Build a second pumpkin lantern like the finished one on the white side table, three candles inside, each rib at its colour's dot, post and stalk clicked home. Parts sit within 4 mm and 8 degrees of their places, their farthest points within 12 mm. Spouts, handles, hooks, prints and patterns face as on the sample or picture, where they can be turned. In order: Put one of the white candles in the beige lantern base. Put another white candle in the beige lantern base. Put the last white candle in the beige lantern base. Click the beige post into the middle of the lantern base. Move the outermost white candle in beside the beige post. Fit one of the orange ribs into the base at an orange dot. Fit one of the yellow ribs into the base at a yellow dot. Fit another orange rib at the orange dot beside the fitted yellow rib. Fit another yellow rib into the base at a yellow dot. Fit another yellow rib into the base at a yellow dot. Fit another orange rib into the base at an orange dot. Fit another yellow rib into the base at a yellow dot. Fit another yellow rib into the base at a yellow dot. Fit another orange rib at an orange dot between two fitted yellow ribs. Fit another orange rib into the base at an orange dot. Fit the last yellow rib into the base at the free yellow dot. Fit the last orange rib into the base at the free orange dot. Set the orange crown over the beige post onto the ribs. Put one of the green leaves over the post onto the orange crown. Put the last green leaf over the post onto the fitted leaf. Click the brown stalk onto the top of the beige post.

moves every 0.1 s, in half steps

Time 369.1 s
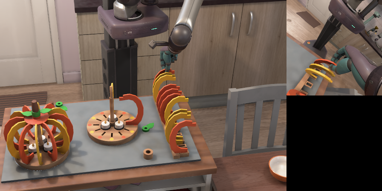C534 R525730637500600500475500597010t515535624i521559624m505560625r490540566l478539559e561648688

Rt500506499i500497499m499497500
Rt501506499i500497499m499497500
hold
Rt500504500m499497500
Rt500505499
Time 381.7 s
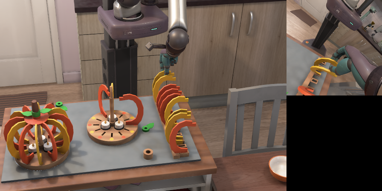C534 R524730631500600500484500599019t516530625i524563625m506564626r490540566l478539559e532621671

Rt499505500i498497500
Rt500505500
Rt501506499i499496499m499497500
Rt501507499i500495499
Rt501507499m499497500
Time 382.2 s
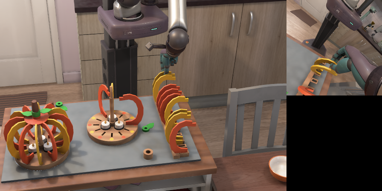C534 R524730631500600500484500599005t516539624i522558625m504559626r490540566l478539559e532621671

Rt501505499i500496499m500497500
Rt501507499i499495498m500497500
Rt501508498
Rt500509497m500497499
Rt500510496m499496499
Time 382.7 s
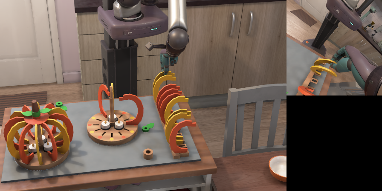C534 R524730631500600500484500599002t516541624i521557624m504558626r490540566l478539559e531621671

hold
Rt500511496
R497498500
R497488500504500499500
R497474500508500501500
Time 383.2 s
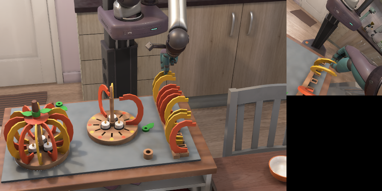C534 R524729631500600502484498599002t515541624i521558625m503557627r490540566l478539559e531621670

R497466500511500502500
R497464500512500503500
R497476500
R497488500506500501500
hold
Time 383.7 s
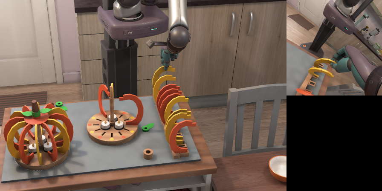C534 R524724631498600508484491598002t515541624i521558625m503557627r490540566l478539559e530621669

hold
hold
R497472502
R497440502
R497406502
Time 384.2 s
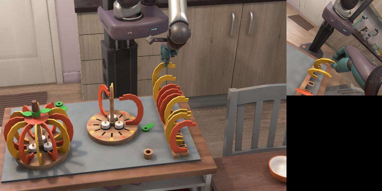C534 R524717631498600509484491598002t515541624i521558625m503557627r490540566l478539559e529619671

R498386501
R496376498500506500500
R491376494500512500500
R482398489500526500500
R478422484502536499500
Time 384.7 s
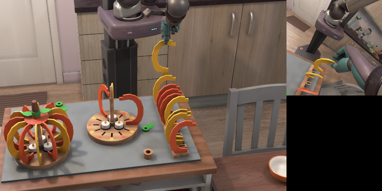C534 R523692630499600508494492599002t515541624i521558625m503557627r490540566l478539559e522610678

R474450479502544499500
R474466479502544499500
R474478479500544500500
R476484481500544500500
R476490481500546500500
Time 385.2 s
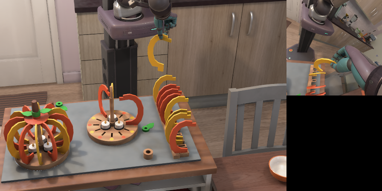C534 R518685625503600509528491596002t515541624i521558625m503557627r490540566l478539559e518609676

R474494482502546499500
R473496481500544497500
R473498481499544498500
R474500479499544498500
R476504481500544500500
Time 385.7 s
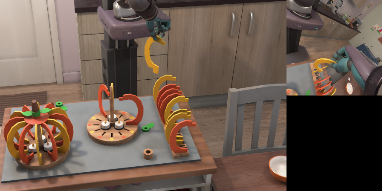C534 R513685620507600507560490580002t515541624i521558625m503557627r490540566l478539559e514609673

R476506481500544500500
R476508481500544500500
R474508482499546498500
R477510482499546498500
R476510481499546498500
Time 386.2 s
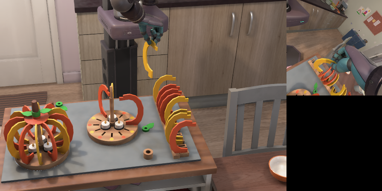C534 R508687615509599505584490554002t515541624i521558625m503557627r490540566l478539559e511609671

R476512481499544498500
R476514481499544498500
R475514484500544500500
R476516481500544500500
R477518482499544498500
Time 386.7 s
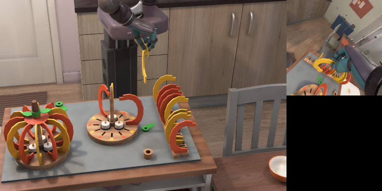C534 R503691610511599501597489522002t515541624i521558625m503557627r490540566l478539559e509608671

R476520481499546498500
R477520482499546498500
R477520482500544500500
R477522482500544500500
R476524481500544500500
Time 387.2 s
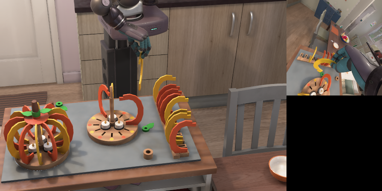C534 R497696605511599498598489487002t515541624i521558625m503557627r490540566l478539559e508608671

R477526482499544498500
R477526482497544500500
R477528482498546501500
R477530482498546501500
R478532481500544500500
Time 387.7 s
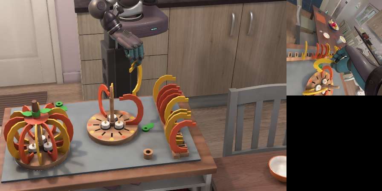C534 R492702601510599493588488453002t515541624i521558625m503557627r490540566l478539559e509608671

R478536481499544498500
R477538480497544500500
R477544482498544501500e519516486
R477550482498544501500
R480560483498542501500
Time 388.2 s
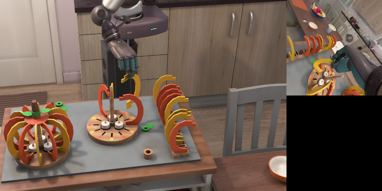C534 R487712596507599490567488427002t515541624i521558625m503557627r490540566l478539559e512611668

R482564486498536501500
R487554492500524500500
R492536496
R497518500
R498508501
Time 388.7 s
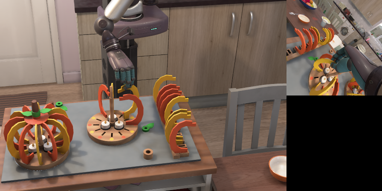C534 R486722594505599489556488418002t515541624i521558625m503557627r490540566l478539559e514616663

hold
hold
hold
R500502503
R500506503
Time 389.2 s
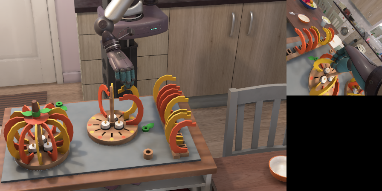C534 R486723594505599489556488418002t515541624i521558625m503557627r490540566l478539559e514616663

R500508503
R498508501
R498510501
R498510501
hold
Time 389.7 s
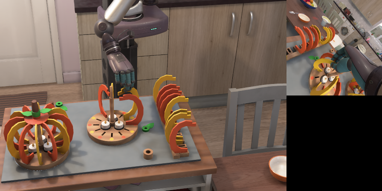C534 R485725594505599489556488418002t515541624i521558625m503557627r490540566l478539559e514618661

hold
hold
R500504503
R500510503
R498516501
R498516501
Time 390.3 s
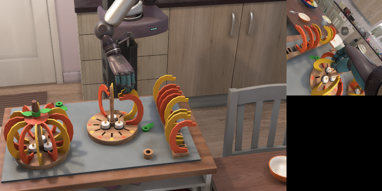C534 R486727594505599489556488418002t515541624i521558625m503557627r490540566l478539559e514619660

R498510501
hold
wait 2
Rt500501499i500497499m500498499
R498494501t500501500i500499500m500499500
R498478501t500498500i500502500m500502500
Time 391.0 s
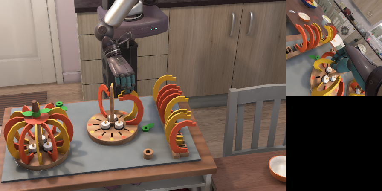C534 R486728594505599489556488418004t515539624i521558625m503557627r490540566l478539559e514620659

R503462500500502500500t500497500i500505500m499505500
R520458497500504500500t500492500i500508500m500508499
R545466493503508500500t500492500i501507500m502505499e530480543
R575482486504514502500i502501500
R596492480507518502500i502498500m503500499
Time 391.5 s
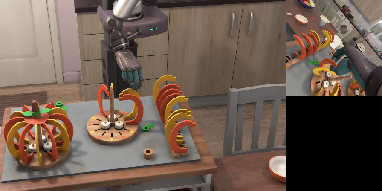C534 R495721592504599490551490414019t515531624i523565625m504564626r490540566l478539559e518615667

R609498478507520502500i501497501
R612502476507522502500
R613506474507522502500
R613510477507522502500e559520531
R609510478507522502500e559526528
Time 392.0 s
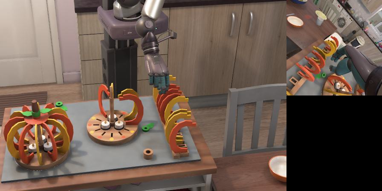C534 R520722586501600496536496407018t515531624i523563626m506564625r490540566l478539559e530616676

R602510478507520502500e558532524
R582508483506516501500
R560506487503512500500
R532502493502508499500
R513500498
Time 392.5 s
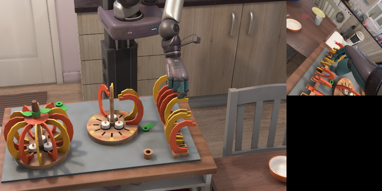C534 R536724583500600500526500403018t515531624i523563626m506564625r490540566l478539559e540622680

hold
hold
R498508501
R498516501
R498518501
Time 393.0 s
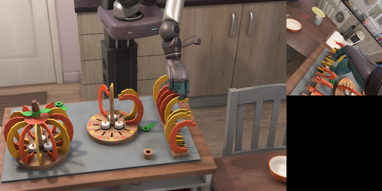C534 R536726583500600500526500403018t515531624i523563626m506564625r490540566l478539559e541623680

R497516500
R497514500
R499512498
R499512496
R499510496
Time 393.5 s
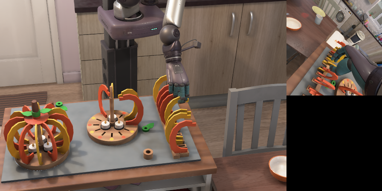C534 R536729582500600500526500403018t515531624i523563626m506564625r490540566l478539559e541625678

R498508497
hold
hold
R497498502
hold
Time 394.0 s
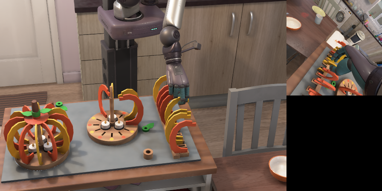C534 R536730582500600500526500403018t515531624i523563626m506564625r490540566l478539559e541626677

hold
Rt500503501i498498500m499497501
Rt500504501i498495499
Rt500504500
Rt501507499i500495498m499497500
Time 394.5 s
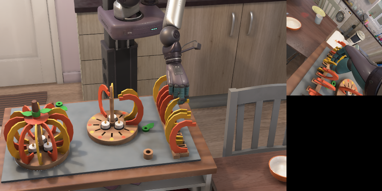C534 R536730582500600500526500403010t515535625i521558625m505561626r490540566l478539559e541625677

Rt501508498i500495498
Rt501507499m499497500
Rt501507499m500497500
Rt500507499i499498500
Rt500509498m500497500
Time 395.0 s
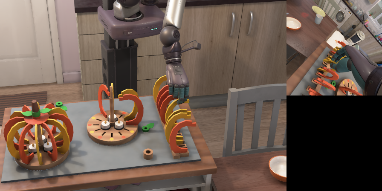C534 R536730582500600500526500403003t516540624i521557624m504558626r490540566l478539559e541625677

Rt500510497
Ri500495499
Rt499508497
hold
R497498502
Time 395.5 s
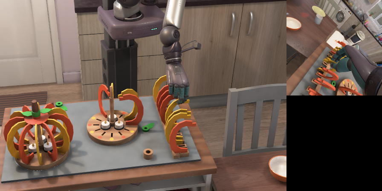C534 R536730582500600499526500403002t515541624i521557625m504558627r490540566l478539559e541625677

R497488502497500500500
R497476502493500498500
R497464502490500497500
R497464502489500496500
R497474502
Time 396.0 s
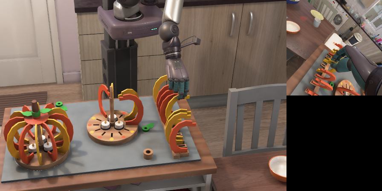C534 R536724582502600494526494404002t515541624i521557625m504559627r490540566l478539559e539622680

hold
hold
hold
R483488498498492501500
R465480494497482500500
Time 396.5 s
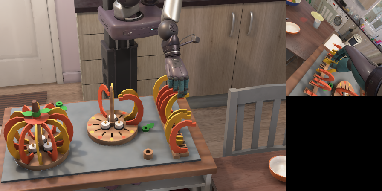C534 R535723582502600493528493404002t515541624i521557625m504559627r490540566l478539559e538620680

R443476491497472500500
R430480487499464498500
R422486486499460498500
R421488485499458498500e453508441
R421490485498456497500
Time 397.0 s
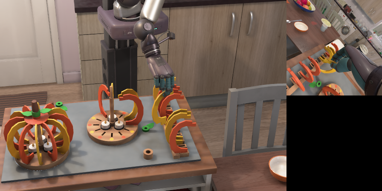C534 R520719579505600492554491417002t515541624i521557625m504559627r490540566l478539559e528619671

R421492485499456498500
R419494486499456498500
R419496486499458498500
R421496485498458497500
R421498485498458497500
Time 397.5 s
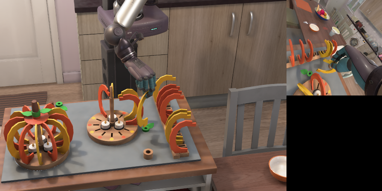C534 R502718575508599493579489440002t515541624i521557625m504559627r490540566l478539559e515623657

R421498485499458498500
R421500485499458498500
R422502486499458498500
R422504486500458497500
R422504486500458497500
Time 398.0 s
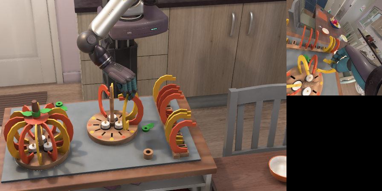C534 R485719571511599496594488469002t515541624i521557625m504559627r490540566l478539559e500633644

R424506485499458498500
R429510486498460497500
R439514489499466498500
R457514493500478497500
R476510498500488500500
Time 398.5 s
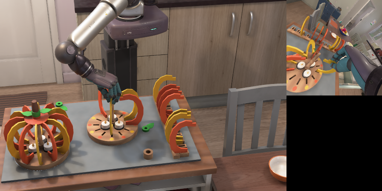C534 R471722568514599499599486494002t515541624i521557625m504559627r490540566l478539559e484646636

R491506502499494498500
R498502501
hold
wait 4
R502498503
R504498505
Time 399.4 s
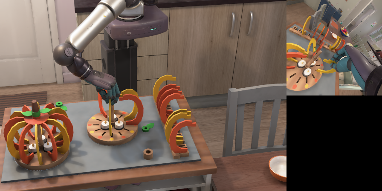C534 R471722568514599499599486496002t515541624i521557625m504559627r490540566l478539559e482648635

hold
hold
hold
R501502504
R504506505
R504508505
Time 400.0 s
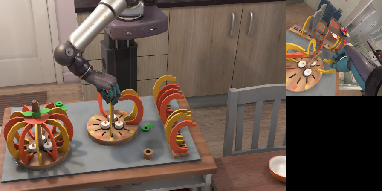C534 R471723568514599499599486496002t515541624i521557625m504559627r490540566l478539559e483647635

R502510503
R500510503
R500508503
R500504503
hold
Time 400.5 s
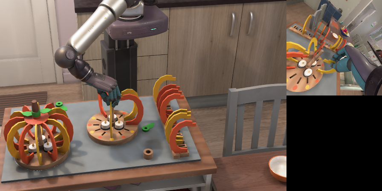C534 R471725568514599499599486496002t515541624i521557625m504559627r490540566l478539559e483648635

hold
hold
R501504502
R501510502
R500514500
R498514501
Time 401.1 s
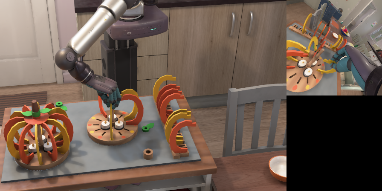C534 R471727568514599499599486496002t515541624i521557625m504559627r490540566l478539559e482649634

R500510503
hold
hold
hold
R500498503t499502499i500496499m500498499
R500494503t500501500i500499500m500499500
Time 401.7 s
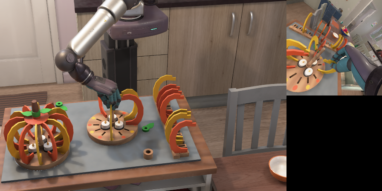C534 R471728568514599499599486496003t515540624i521557625m504558627r490540566l478539559e482650634

R501474502t500499500i500501500m500501500
R506452501500502500500t500498500i500504500m500504500
R524442495501514502500t500496500i499506500m499506500
R544448489500526503500t500492500i501507500m501505499
R564462485501534504500t500494500i502502500m502501499
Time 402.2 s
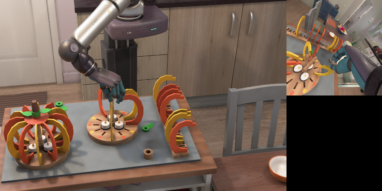C534 R476719566513599498598487486015t515534625i521564625m504564627r490540566l478539559e486644636

R571474484501540504500
R574484482501542504500m502499499
R573490480501542504500m501499499
R573492480501542504500
R573496480501542504500
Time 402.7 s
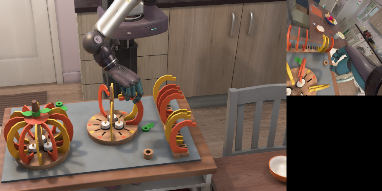C534 R492716561508600495589490455016t515532625i523562625m506563625r490540566l478539559e501635643

R573498480501542504500
R573500480502542503500
R573502480502542503500
R573504480502542503500
R572504479502542503500
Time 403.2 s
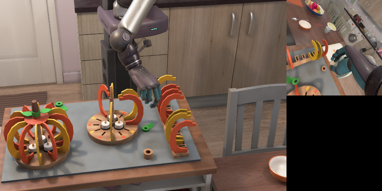C534 R509717557504600496570494428016t515532625i523562625m506563625r490540566l478539559e516632650

R572506479502542503500
R572508479502542503500
R572510479502542503500
R574510479502542503500
R572512479502542503500
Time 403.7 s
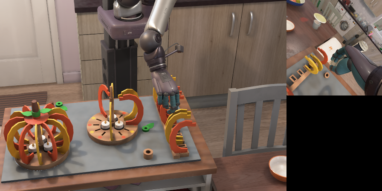C534 R525719551501600498543498410016t515532625i523562625m506563625r490540566l478539559e530637655

R570514480503542500500
R566518481503540500500
R554522485503532500500
R539524488501524502500
R521516494500514500500
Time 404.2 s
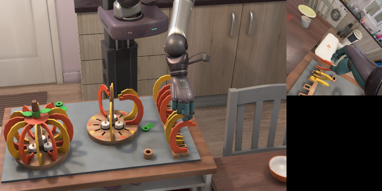C534 R538724547499600500518500402016t515532625i523562625m506563625r490540566l478539559e542648659

hold
hold
hold
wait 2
R496500501
R493500500
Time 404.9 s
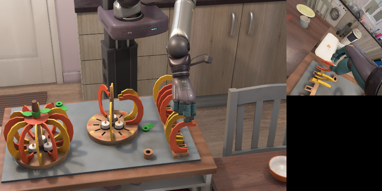C534 R539724547500600499517500401016t515532625i523562625m506563625r490540566l478539559e543650659

hold
hold
hold
R496508501
R496518501
R497524502
